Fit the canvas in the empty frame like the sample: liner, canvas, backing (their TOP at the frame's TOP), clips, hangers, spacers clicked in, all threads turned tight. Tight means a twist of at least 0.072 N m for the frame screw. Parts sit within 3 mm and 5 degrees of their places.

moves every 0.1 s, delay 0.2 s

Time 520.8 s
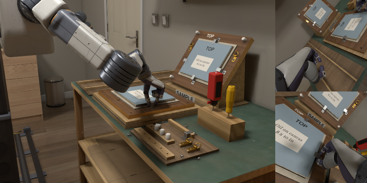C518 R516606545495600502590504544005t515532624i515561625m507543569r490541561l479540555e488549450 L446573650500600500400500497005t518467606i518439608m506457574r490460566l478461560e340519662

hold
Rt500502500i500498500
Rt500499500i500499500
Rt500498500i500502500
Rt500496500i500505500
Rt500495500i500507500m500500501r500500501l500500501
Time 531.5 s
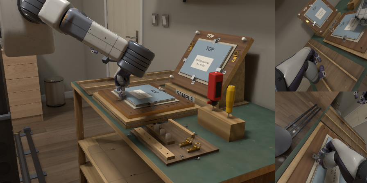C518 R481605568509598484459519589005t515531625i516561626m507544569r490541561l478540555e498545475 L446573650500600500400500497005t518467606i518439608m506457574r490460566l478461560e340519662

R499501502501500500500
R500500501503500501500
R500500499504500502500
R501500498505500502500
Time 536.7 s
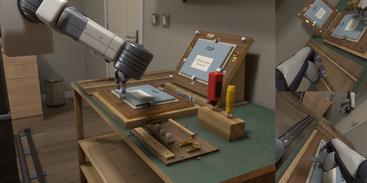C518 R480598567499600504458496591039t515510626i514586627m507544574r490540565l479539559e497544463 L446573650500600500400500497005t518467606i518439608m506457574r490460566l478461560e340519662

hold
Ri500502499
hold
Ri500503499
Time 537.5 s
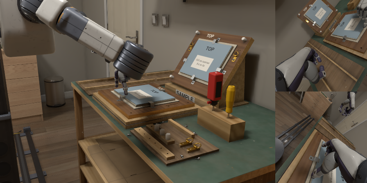C518 R480598567499600504458496591071t515488623i515604624m506544574r490540565l479539559e497544463 L446573650500600500400500497005t518467606i518439608m506457574r490460566l478461560e340519662

R508500487t500515502i500491502
R517501472t500517500i500489502
R528502456499499500500t500515497i500488501
R534502446t500510491i500495499
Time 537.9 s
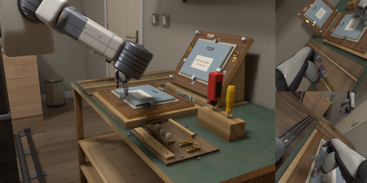C518 R483598564499600504458496591060t515496624i515599626m506544575r490540565l479539559e496543462 L446573650500600500400500497005t518467606i518439608m506457574r490460566l478461560e340519662

R537502441499499500500t501511484i500497498
R536503442t501510486i500494489
R536503443499499500500t501511491i500490484
R537503442t501510497i501490484e487480471
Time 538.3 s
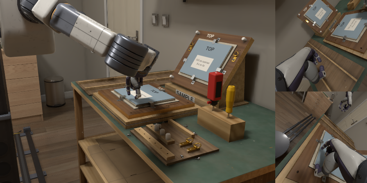C518 R496599542499600503457497590038t516513612i515589625m506544575r490540565l479539559e492536445 L446573650500600500400500497005t518467606i518439608m506457574r490460566l478461560e340518662

R537502442499499500500i501491491
R537502441499499500500i501490497
R536503442499498499500t499500500i501494499
R536503442t500499500i501495500
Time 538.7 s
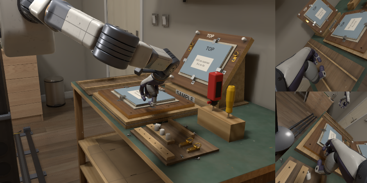C518 R512600518499600503456497590020t517524607i516575608m506544575r490540565l479539559e486528432 L446573650500600500400500497005t518467606i518439608m506457574r490460566l478461560e340519662

R536503443499499500500t500499500i501496500
R537503442498499500500t500502500i500496500
R537503442t500504500e503497502
R536504443499499500500t500501499
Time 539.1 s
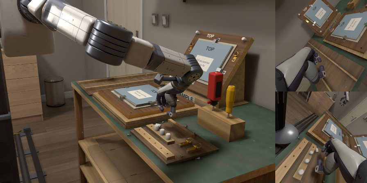C518 R527601493500600502455498589017t517524607i518568608m506544575r490540565l479539559e482525426 L446573650500600500400500497005t518467606i518439608m506457574r490460566l478461560e340519662

R531509450499499500500t500501499i500498499m500500497r500501498l500500498
R524515461i500499500m500500499r500500501l501500500
R517520474t500501500i500498500m500500498r500500499l500500499
R511521484t501502501i500501501m500500502r500500502l500500501
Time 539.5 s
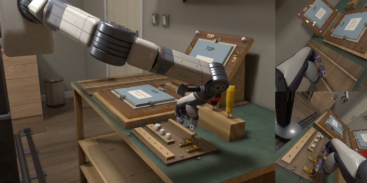C518 R541604471499600501453499588013t517526606i518565607m507544573r490540564l479539559e484526428 L446573650500600500400500497005t518467606i518439608m506457574r490460566l478461560e340518662

R506518491i500501500
R503513494t500501500
R502507497
R501502499
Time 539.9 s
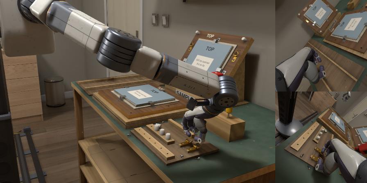C518 R546611464499600501453499588011t518528607i518566608m507544574r491540566l479539559e488531435 L446573650500600500400500497005t518467606i518439608m506457574r490460566l478461560e340518662

hold
hold
hold
R500507500500499500500
R500514500
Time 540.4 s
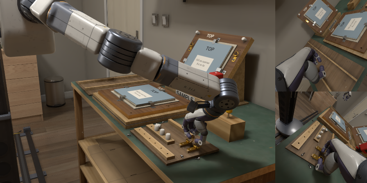C518 R546612464500600500453500588011t517528606i518566608m507544575r491540566l479539559e488532436 L446573650500600500400500497005t518467606i518439608m506457574r490460566l478461560e340518662

R500519501
R501517500499500499500
R500511501
hold
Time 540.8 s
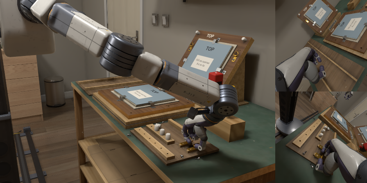C518 R546618464500600500453499588011t517528606i518566608m507544575r491540566l479539559e489535439 L446573650500600500400500497005t518467606i518439608m506457574r490460566l478461560e340518662

hold
Rt500505500i500495500
hold
Ri500495500
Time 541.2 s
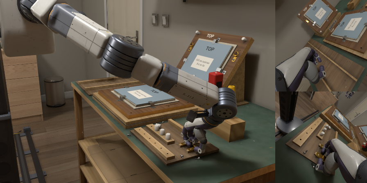C518 R546620464501600500452500588011t517528606i518566608m507544575r491540566l479539559e489536440 L446573650500600500400500497005t518467606i518439608m506457574r490460566l478461560e340518662

Ri500495500
Rt500501500i500495500
Rt500498500i500499500
Rt501501498i501499498m500500499r500500499l500500499
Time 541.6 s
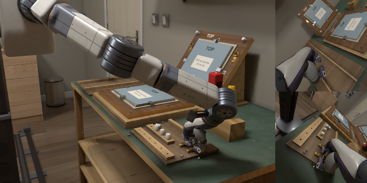C518 R546620464500600500452500588004t517532607i518560608m507544575r491540566l479539559e489536440 L446573650500600500400500497005t518467606i518439608m506457574r490460566l478461560e340518662

Rt501503498i501498498m500500497r500500497l501500497
Rt501504498i501496498
Rt500503499i500495499m500500497r500500497l501500497
R500500500m500500497r499500497l500500498
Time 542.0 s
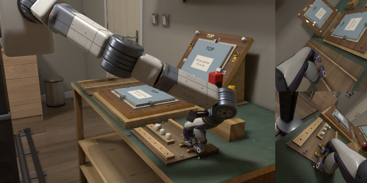C518 R546620464500600500452501588004t518532606i519559607m507544573r491540564l479539558e489536440 L446573650500600500400500497005t518467606i518439608m506457574r490460566l478461560e340518662

Rm500500497l500500498
Rm500500497r500500497l500500498
hold
Rm500500497r500501498l500501498
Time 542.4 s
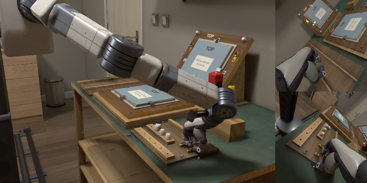C518 R546620464500600500452501588003t518533607i518559608m507544569r490540561l479539555e489536440 L446573650500600500400500497005t518467606i518439608m506457574r490460566l478461560e340518662

hold
hold
R500498500m500501498r500501498l500501499
R500492500
R500478502
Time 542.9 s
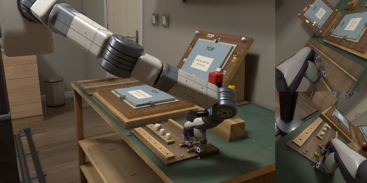C518 R546620464500600500452501588003t518533607i518559608m507544566r490541559l479540553e489536440 L446573650500600500400500497005t518467606i518439608m506457574r490460566l478461560e340518662

R500465505e496479482
R499460509501500500500e496477482
R498463516e496481486
R496476533503500499500e497490492
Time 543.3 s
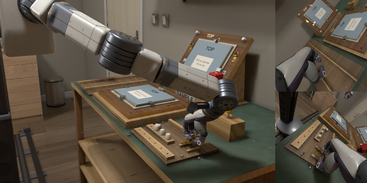C518 R546612465501600500452501588004t518533607i518559608m507545564r490542557l478541552e488531435 L446573650500600500400500497005t518467606i518439608m506457574r490460566l478461560e340518662

R494489550505500497500
R493497561507499497500
R492499563507499496500
R492500564507500496500
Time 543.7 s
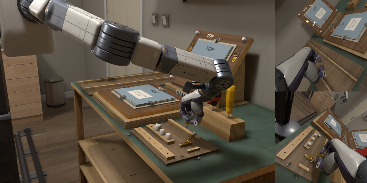C518 R545601475502600502452499588004t518533607i518559608m507545564r490542557l478541552e487527431 L446573650500600500400500497005t518467606i518439608m506457574r490460566l478461560e340518662

R492500564507500496500e507510514
R492501564507500496500e510510518
R492500564507500496500e510511520
R492500563506500497500e509514523
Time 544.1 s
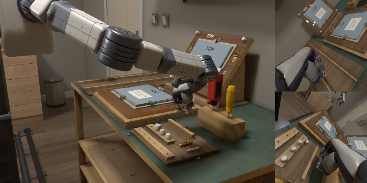C518 R541601505508599513452492587004t518533607i518559608m507545564r490542557l478541552e489531436 L446573650500600500400500497005t518467606i518439608m506457574r490460566l478461560e340518662

R493501563506499497500e510514527
R494506556506500497500
R494512547505500497500
R495517532503500498500
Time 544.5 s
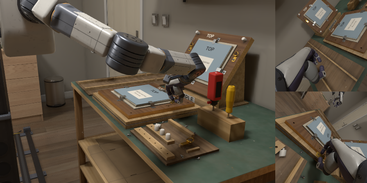C518 R538601532512597522451487586004t518533607i518559608m507545564r490542557l478541552e493536446 L446573650500600500400500497005t518467606i518439608m506457574r490460566l478461560e340519662

R498518520
R499515511501500499500
R499511507t499503498i501495497r500501500
R499506503
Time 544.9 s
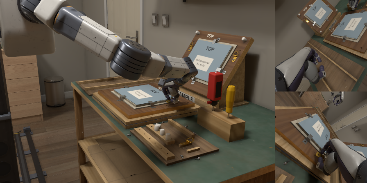C518 R536607547515595526450485585004t518533607i518559608m507545564r490542557l478541552e495542455 L446573650500600500400500497005t518467606i518439608m506457574r490460566l478461560e340519662

hold
R500500500
hold
hold
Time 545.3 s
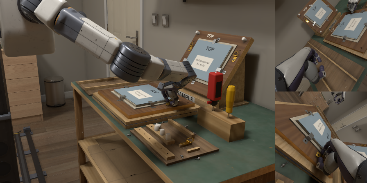C518 R536610549516595527450484585004t517533607i518559608m507545564r490542557l478541552e494544457 L446573650500600500400500497005t518467606i518439608m506457574r490460566l478461560e340519662

R502501500501501501500
R503502500
R501504500500501501500
R500503500
R500503499500500501500
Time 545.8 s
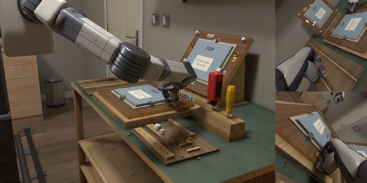C518 R536610549515595527451483585004t517533607i518559608m507545564r490543557l478541552e494545458 L446573650500600500400500497005t518467606i518439608m506457574r490460566l478461560e340519662

R500501498500500502500
hold
hold
R500500500
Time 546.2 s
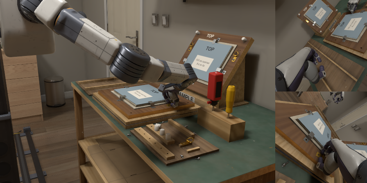C518 R536611549513595527452483586004t517533607i518559608m507545564r490543557l478541552e494545458 L446573650500600500400500497005t518467606i518439608m506457574r490460566l478461560e340519662

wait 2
Rt500501499i501497498
Rt500499500i500499500
Rt500498500i500502500
Rt500495501i499505500
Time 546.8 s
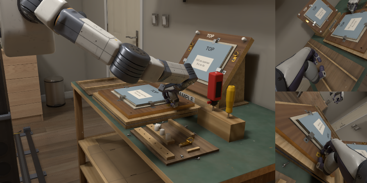C518 R536611549513595527452482586004t517533607i518559608m507545564r490543557l478541552e494545458 L446573650500600500400500497005t518467606i518439608m506457574r490460566l478461560e340519662

Rt500497500i499506500m500499502r500499502l500500501
Rt500499500m500499505r500498503l500499504
Rm500500506r500498503l500499503
Rm500500506r500498503l500500503
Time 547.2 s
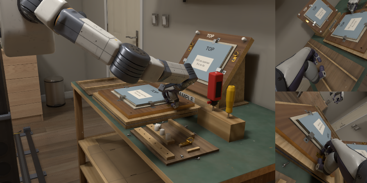C518 R536611549513595527452482586010t517529607i517564608m507544565r490542558l478541553e494545458 L446573650500600500400500497005t518467606i518439608m506457574r490460566l478461560e340519662

R500497500m500500505r500498503l500500503
R500492499i500499499r500500502l500500502
R501485499r500500502l500500502
R502478501r500501503l501499502e505487495
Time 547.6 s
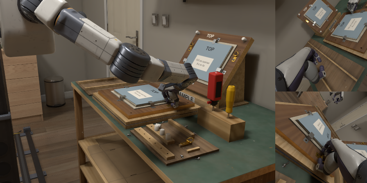C518 R536611549513595527452482586010t517529607i517565608m507544573r490539563l478540557e494545458 L446573650500600500400500497005t518467606i518439608m506457574r490460566l478461560e340519662

R502476502m499500501l501499502
R502480502
R500488501m500500501
hold
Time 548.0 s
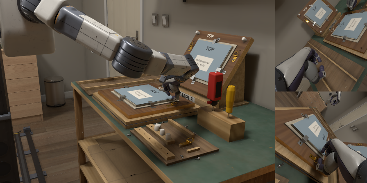C518 R537602549513595527452483586009t517529607i518564607m506544574r490540565l479539559e496540456 L446573650500600500400500497005t518467606i518439608m506457574r490460566l478461560e340518662

hold
hold
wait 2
R501500486498500501500t500499499i500502500
R502501469496500502500
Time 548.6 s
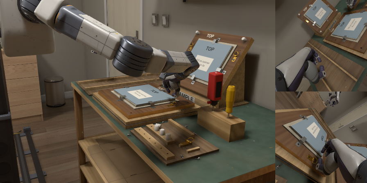C518 R537600549513595527452482586009t517529607i518564607m506544574r490540566l479539559e496539456 L446573650500600500400500497005t518467606i518439608m506457574r490460566l478461560e340518662

R504501450494500503500t500499500i500501500
R503501440494500503500
R504501435493500503500e490484470
R503502434493500504500e491483473
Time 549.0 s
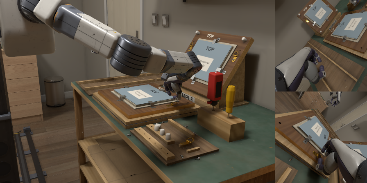C518 R538600538511597522452486587011t517529606i518566608m506544574r490540566l479539559e494537450 L446573650500600500400500497005t518467606i518439608m506457574r490460566l478461560e340518662

R505502434493500504500
R504502434493500504500
R504502435493500504500
R503504436493500503500
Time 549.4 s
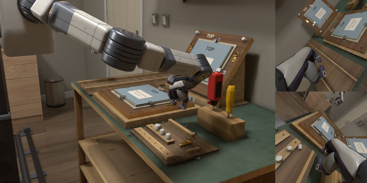C518 R539601509506599512453492588011t517528606i518566607m506544574r490540566l479539559e490531437 L446573650500600500400500497005t518467606i518439608m506457574r490460566l478461560e340518662

R503510446494500503500
R503516457495500502500
R502520472
R501521483498499501500
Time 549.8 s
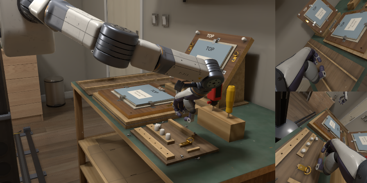C518 R541603483501600503453498588011t517528607i518566607m506544574r490540566l479539559e486528431 L446573650500600500400500497005t518467606i518439608m506457574r490460566l478461560e340518662

R500517490e503504506
R500512494
R500506497
hold
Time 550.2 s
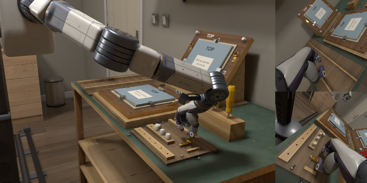C518 R541611474500600500452499588011t517528606i518566607m506544574r490540566l479539559e486530433 L446573650500600500400500497005t518467606i518439608m506457574r490460566l478461560e340518662

hold
hold
hold
R501507500500498500500
R502514501500497500500
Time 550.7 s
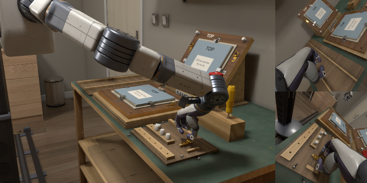C518 R541613473500600500452500588011t517528606i518566607m506544574r490540566l479539559e487531433 L446573650500600500400500497005t518467606i518439608m506457574r490460566l478461560e340518662

R502518501500496500500
R501517501
R500511500
R500504500
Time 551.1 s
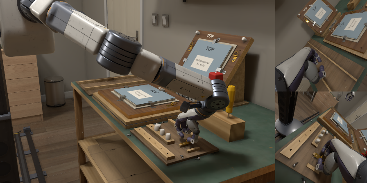C518 R542617473500600500449500586011t517528607i518566607m506544574r490540566l479539559e488534437 L446573650500600500400500497005t518467606i518439608m506457574r490460566l478461560e340518662

hold
R500500500500499500500t500505500i500495500
hold
Ri500495500
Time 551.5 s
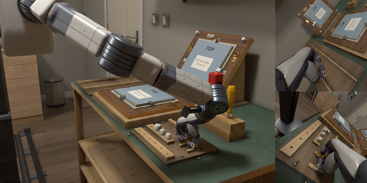C518 R542620474500600500449500586011t517528607i518566607m506544574r490540566l479539559e488535438 L446573650500600500400500497005t518467606i518439608m506457574r490460566l478461560e340518662

Ri500495500
Rt500501500i500495500
R500500500t500498499i500499499
Rt501501498i501498498m500500497r500500498l500500498
